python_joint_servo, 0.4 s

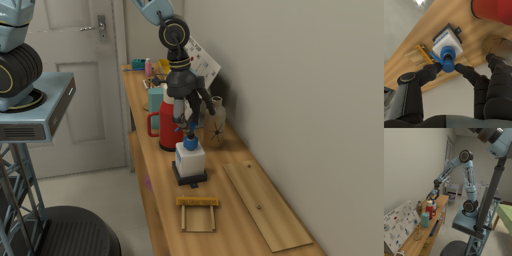R joints 11 14 2 128 -9 27 -60, 590 -101 203, 19 -9 -98, 52 86 2, 29, tips 0 -26 175, 30 95 176, 0 26 178, -30 95 176. Torso joints 495. Base. Camera 500 -932 714, 10 84 -53, 100 -9 4
arm.servo_j([0.196, 0.247, 0.043, 2.227, -0.158, 0.468, -1.049])
arm.gripper.move(0.029)
arm.move_thumb(0.000, -0.026, 0.175)
arm.move_index(0.030, 0.095, 0.176)
arm.move_middle(0.000, 0.026, 0.178)
arm.move_ring(-0.030, 0.095, 0.176)
torso.move(0.495)
base.move(0.000, 0.000, 0.000)

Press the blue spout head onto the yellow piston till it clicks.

arm.servo_j([0.208, 0.173, 0.056, 2.202, -0.133, 0.566, -1.075])
arm.gripper.move(0.055)
arm.move_thumb(0.000, -0.043, 0.176)
arm.move_index(0.030, 0.112, 0.167)
arm.move_middle(0.000, 0.040, 0.178)
arm.move_ring(-0.030, 0.115, 0.165)
